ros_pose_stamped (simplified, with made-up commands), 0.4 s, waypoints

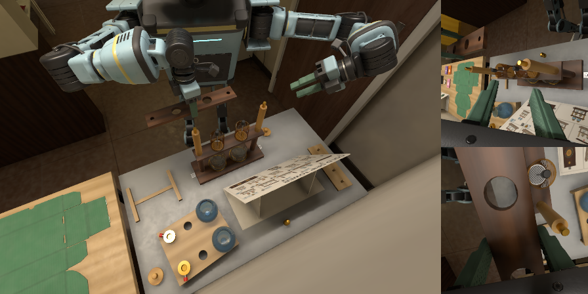R 392 -44 1094, 0 1 -100, 95 32 0, 57. L 406 302 1148, -18 -75 -64, -6 66 -75, 42. Base. Camera 866 5 1604, -51 6 -86, 11 99 0
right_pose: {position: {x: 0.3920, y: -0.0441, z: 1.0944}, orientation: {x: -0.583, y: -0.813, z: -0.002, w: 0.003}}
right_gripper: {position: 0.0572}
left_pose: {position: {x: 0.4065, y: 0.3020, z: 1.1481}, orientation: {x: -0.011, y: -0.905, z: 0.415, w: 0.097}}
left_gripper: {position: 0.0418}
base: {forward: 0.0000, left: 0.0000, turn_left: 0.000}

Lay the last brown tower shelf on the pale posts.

right_pose: {position: {x: 0.4117, y: 0.0503, z: 1.0912}, orientation: {x: -0.579, y: -0.815, z: -0.002, w: -0.003}}
right_gripper: {position: 0.0472}
left_pose: {position: {x: 0.4064, y: 0.3022, z: 1.1480}, orientation: {x: -0.011, y: -0.904, z: 0.415, w: 0.097}}
base: {forward: 0.0000, left: 0.0001, turn_left: 0.000}
